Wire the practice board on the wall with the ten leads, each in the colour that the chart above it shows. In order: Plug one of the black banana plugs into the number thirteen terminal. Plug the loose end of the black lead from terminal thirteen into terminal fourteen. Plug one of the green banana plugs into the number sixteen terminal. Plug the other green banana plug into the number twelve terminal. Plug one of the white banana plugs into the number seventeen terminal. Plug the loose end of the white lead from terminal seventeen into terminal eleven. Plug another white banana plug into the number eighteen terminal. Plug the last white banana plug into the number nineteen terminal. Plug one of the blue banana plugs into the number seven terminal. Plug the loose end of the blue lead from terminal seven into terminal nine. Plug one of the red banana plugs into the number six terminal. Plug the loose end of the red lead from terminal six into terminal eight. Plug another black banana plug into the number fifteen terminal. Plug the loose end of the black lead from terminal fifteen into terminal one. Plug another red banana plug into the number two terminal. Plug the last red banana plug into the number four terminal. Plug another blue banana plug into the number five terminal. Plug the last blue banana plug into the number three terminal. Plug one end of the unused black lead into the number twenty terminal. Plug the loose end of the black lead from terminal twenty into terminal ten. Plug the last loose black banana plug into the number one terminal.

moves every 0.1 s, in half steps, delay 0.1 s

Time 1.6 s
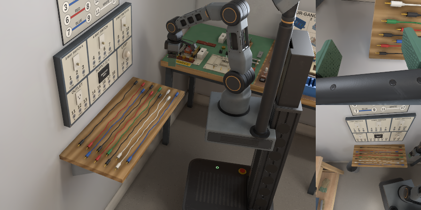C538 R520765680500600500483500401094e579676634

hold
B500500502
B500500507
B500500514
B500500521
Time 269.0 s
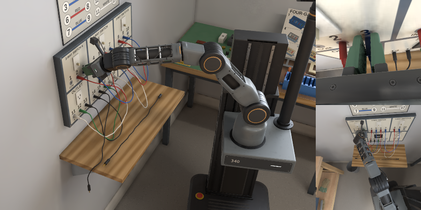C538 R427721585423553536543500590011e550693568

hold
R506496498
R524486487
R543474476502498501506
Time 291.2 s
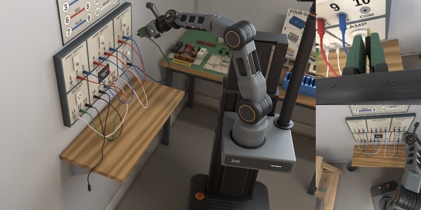C538 R477719667423554535542501591011e578680591

R473508509
hold
hold
hold
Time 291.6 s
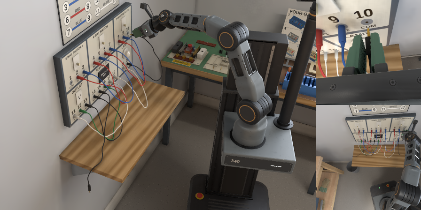C538 R472720669423553535542500591011e573684595

hold
R495500503502498499500
R489498505502494501500
R487500506
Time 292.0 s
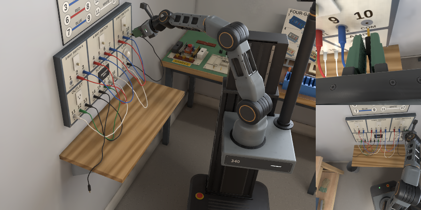C538 R472720669423553535541500591011e573684595

R489500505
R489500505
R487500506
R491500505
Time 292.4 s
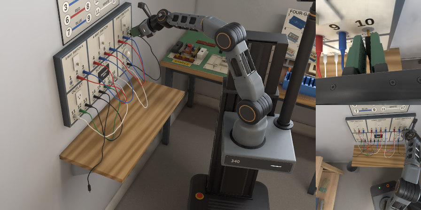C538 R469720670422553533539500592011e571686597

hold
hold
R489500505
R480500510
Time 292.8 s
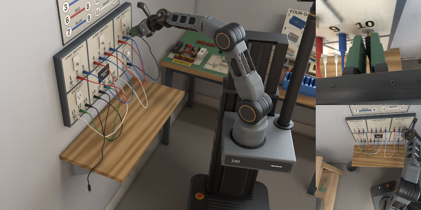C538 R469720671422553533539500592011e570686597

R478502510501500502500
R480502510501500504500
R478502510
R480502510503502503500
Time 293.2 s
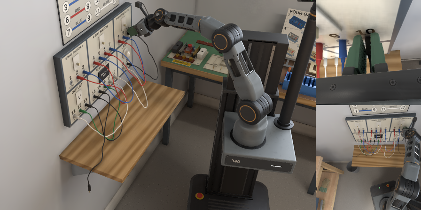C538 R466720672422553533539500592011e568688599

R478502510
R476502511503500505500
hold
R480502510
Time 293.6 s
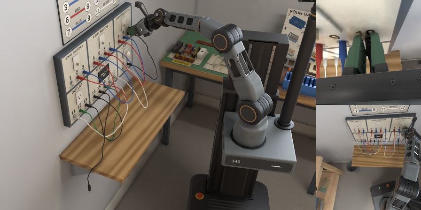C538 R466720672422553533539500592011e567688599

R488502508501500502500
R495500503
R500500500
R504500499500500500500
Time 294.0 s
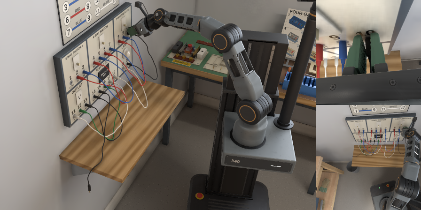C538 R466720672422553533539500592011e568688599

R506500498
hold
hold
R506500498499500498510
R506500498499500498507
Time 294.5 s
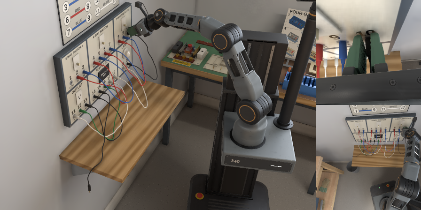C538 R466720672422552533539500592011e568688599

hold
hold
hold
hold
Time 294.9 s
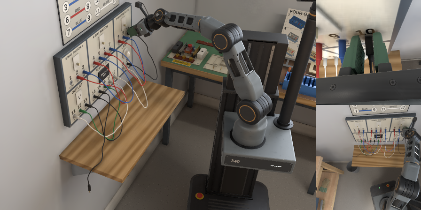C538 R466720672422553533539500592018e568687599

R512492492
R537476482
R546468456500496500506
R539472423500488500500
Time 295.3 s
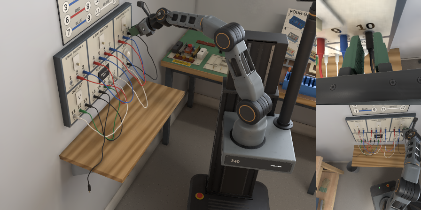C538 R470718670422553533539500592018e571685596

R522482399502482499512
R509490388502478499500
R500498384500474500500
R496500385500474500500
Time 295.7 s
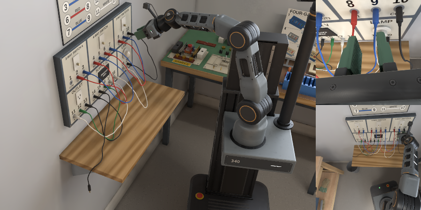C538 R476713650419553525528499596030e582678585

R494500386501472502500
R493500384501472504500
R493502384501472502500
R492506384501470502500
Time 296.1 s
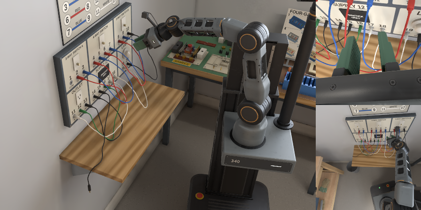C538 R475714625415551508509498600030e589675577

R488512387501470502500
R486520388501470502500
R484526388500470500500
R483532391498470499500
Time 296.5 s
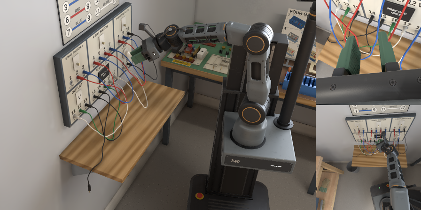C538 R473716600414550490487497599030e592674573

R481536391498468499500
R482536393500470500500
R482536393500472500500
R482536393498472501500
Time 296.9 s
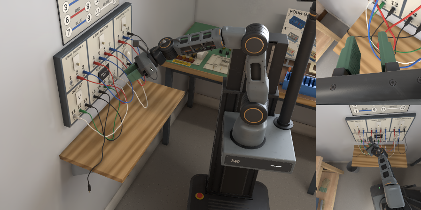C538 R468724576419551471465497594030e588675572

R482536395498472501500
R482536395498472501500
R482536395499472502500
R480538396499474504500
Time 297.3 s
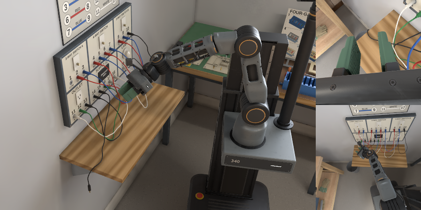C538 R465731556425551457449498586030e580677570

R479542398499476502500
R478552404500478500500
R475568424500482500500
R471586448499486498500
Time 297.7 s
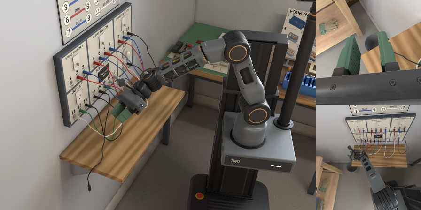C538 R460741531435550442432497573030e569681566

R468598475500492494500
R466604499500498494500
R466604511501502496500
R463604518
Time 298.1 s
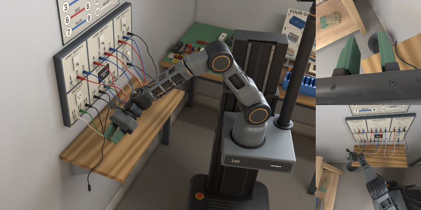C538 R454759523441552438427499569030e553690563

R458598522499504498500
R450588524500504500500
R452572523
R460552519
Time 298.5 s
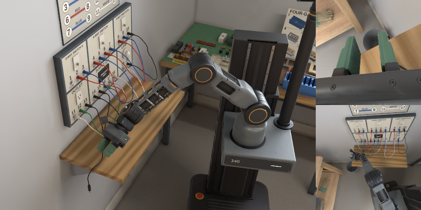C538 R444783528441553439429500570030e539704564

R473530514
R487512506
R499502502
hold
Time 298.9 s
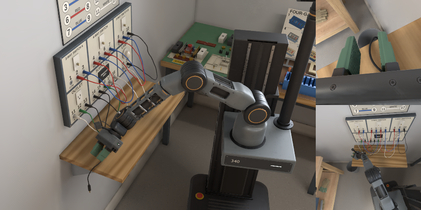C538 R437791531440553440429500570030e534712565

hold
R503518495500496500492
R506536492500494500500
R504538493500496500500
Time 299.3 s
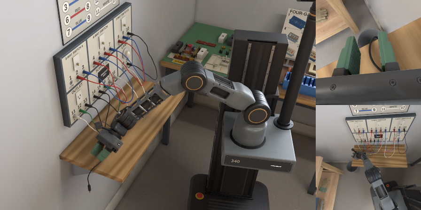C538 R438793531441553439428500569030e533713565

R501528498500498500500
R500522500
R500516500
hold
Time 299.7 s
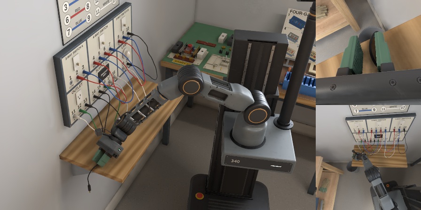C538 R438800530442553438427500568022e531718564

R500504500
hold
R500504500500500500478
hold
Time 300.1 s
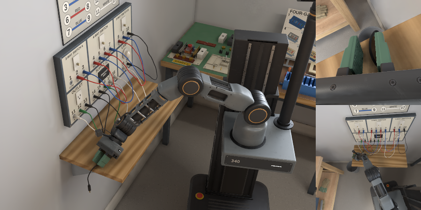C538 R438800530442553438427500568022e531718565

hold
hold
hold
hold
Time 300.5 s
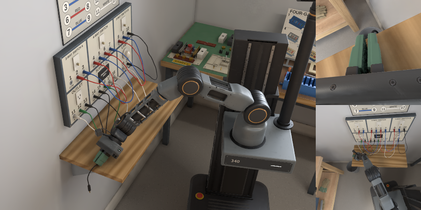C538 R438800530442552438427499568003e531718565

hold
hold
R512480497
R519456495
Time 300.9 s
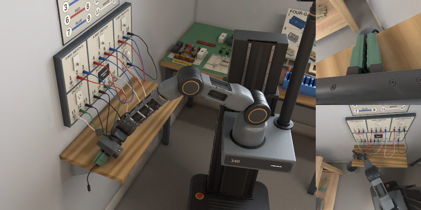C538 R438800530442553438427499568003e531718565

R524442498
R534446501
R543452505
R552460509
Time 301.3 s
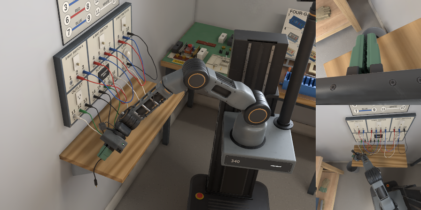C538 R444790530442553438427500568002e537708565

R556476514
R559488519
R561500525
R559508526
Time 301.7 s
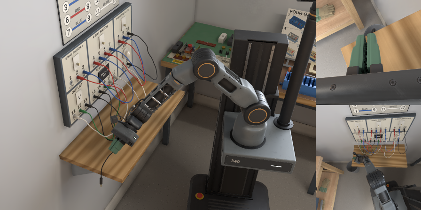C538 R454784532442553438427500568002e545698566

R551518530
R545526537
R540532541
R536536542
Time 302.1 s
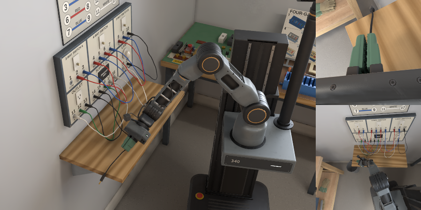C538 R468787540442553438426500568002e548694570

R532538541
R530540542
R525538539
R517532533500500500517
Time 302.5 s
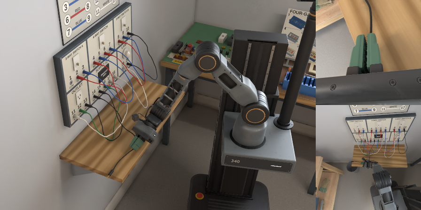C538 R475796549443553438426500568002e546696575

R509518518
hold
hold
hold
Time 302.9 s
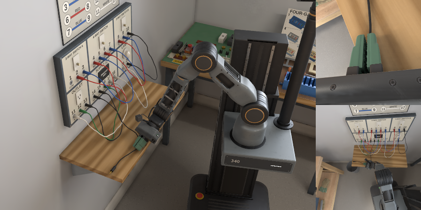C538 R478800554443553438426500568007e545699578

hold
R500498500
R500484500
R500468500500500500510
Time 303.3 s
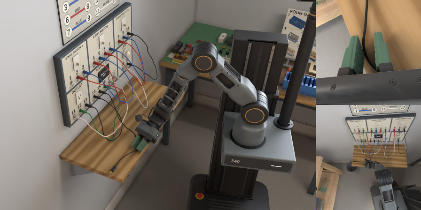C538 R477800553443553438426500568019e545698578

R500458500
R500462500
R500476500
hold
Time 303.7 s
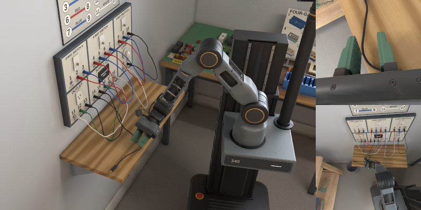C538 R478792554442553438426500568029e550693577

hold
hold
hold
hold
R482500478499496498503
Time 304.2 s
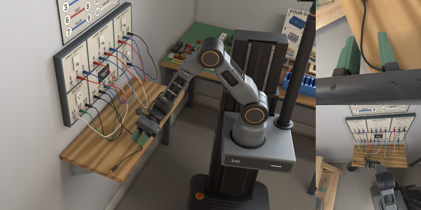C538 R478791554443553438426500568029e551693577

R463500454499492498500
R449502435499490498500
R443502428500488500500
R443502426500488500500
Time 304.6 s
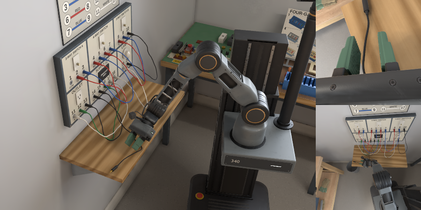C538 R470791545446553435423501564029e547696573

R444502430500490500500
R456500444501494502500
R469500461501496502500
R484500479
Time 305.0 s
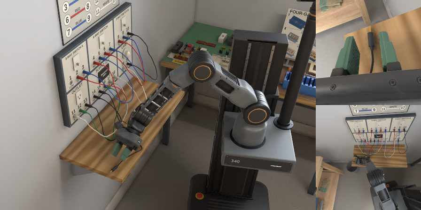C538 R459791530451553431419500558032e541703566

hold
hold
hold
R498518499500502500500
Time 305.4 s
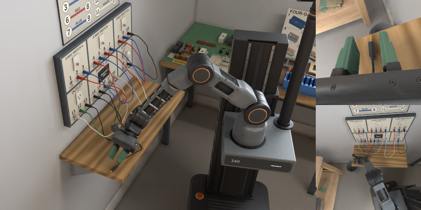C538 R457791527451553431418500557032e539704565

R497536497500504500500
R499540496
R499530498
R500520500
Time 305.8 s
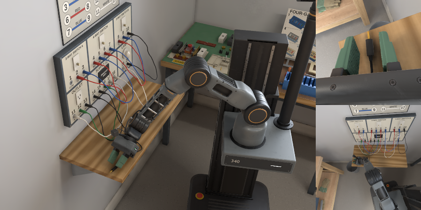C538 R456798527450553431419500559032e537707565

R500514500
hold
R500504500
R500504500500500500467
hold
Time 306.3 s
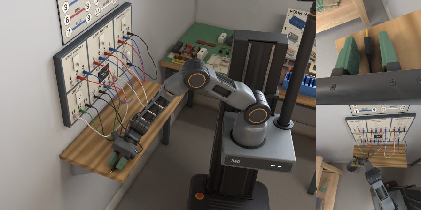C538 R456800527450553431419500559032e536709564

hold
hold
hold
R503504497499500498500
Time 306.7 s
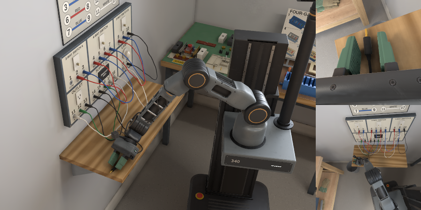C538 R456800527450553431419499559024e536710565

hold
hold
hold
hold
R503476497
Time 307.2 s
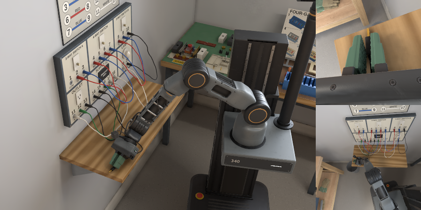C538 R456800527450553432419500559011e536709565

R505448497501502498500
R517422493506510498500
R528412490512518499500
R528406495515526502500
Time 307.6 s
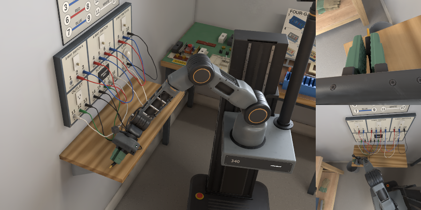C538 R458790526448554434421499562011e542702564

R518404505516530504500
R506404515512532507500
R499406521510532508500
R496408522508532508500
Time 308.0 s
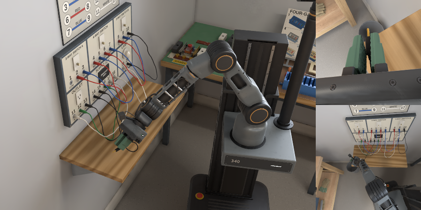C538 R462769527434558453437490577011e559686562

R492408525506534509500
R492408525503534510500
R490408525500534508500
R488410526498536509500
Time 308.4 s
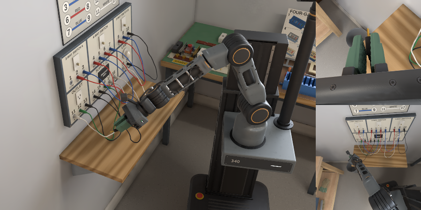C538 R461749533421555474459483590011e572680562

R483412527498536507500
R473420532495534505500
R464432535495534503500
R454444537493534504500
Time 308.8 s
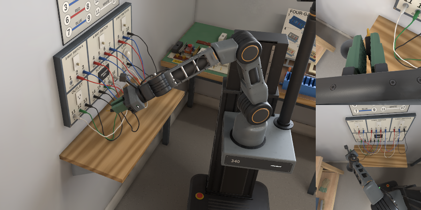C538 R458730539414551495485484598011e578678562

R446456539493534504500
R441466543492534502500
R439474541492534500500
R439484541490534501500
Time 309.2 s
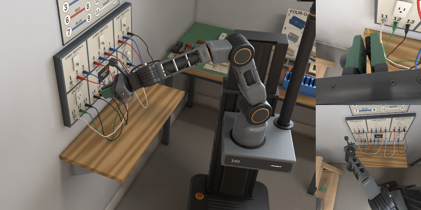C538 R447720548414550514511490599011e570681561

R439492541490534501500
R438502539489532499500
R440510537491526498500
R447514533496514499500
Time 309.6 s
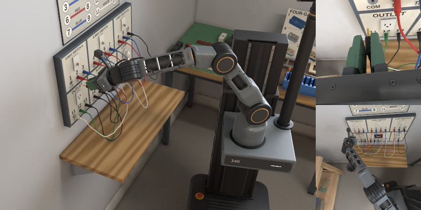C538 R433718557421553531536498593011e555689559

R457512526
R476506513501500502500
R493502504
hold
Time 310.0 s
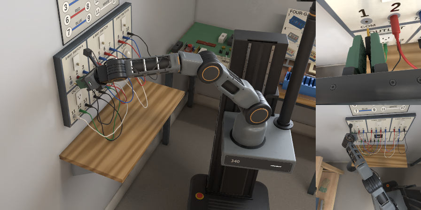C538 R424721562423554535542500591011e546698559

hold
hold
R494498502
R488498503498500501500
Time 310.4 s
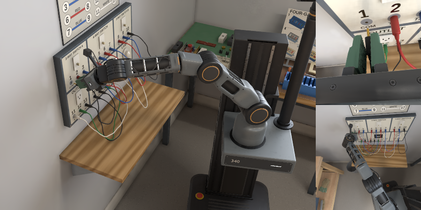C538 R424721562423553535542500591011e546698559

R487502506
R489502505
R489498505
R487500506
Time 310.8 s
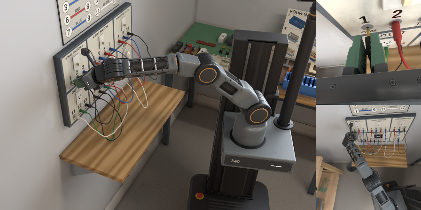C538 R421720563423553535542501591011e543700559

hold
R496500501
hold
hold
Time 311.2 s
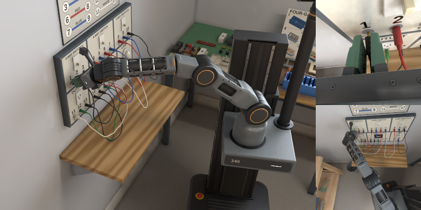C538 R420720564423554535542501591011e542702559

R491500505
R484500509501498502500
R480500510
R480502510501500504500
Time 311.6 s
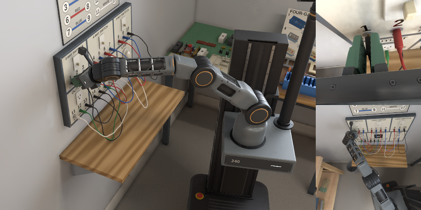C538 R419720565423554534541501591011e540704560

R478502510
R481500507
R478500510
R478500510502500506500
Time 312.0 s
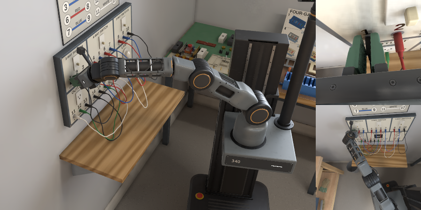C538 R418721565423554535541500591011e538707560

R478502510
R480502510
R487500506501498504500
R497500503501498502500
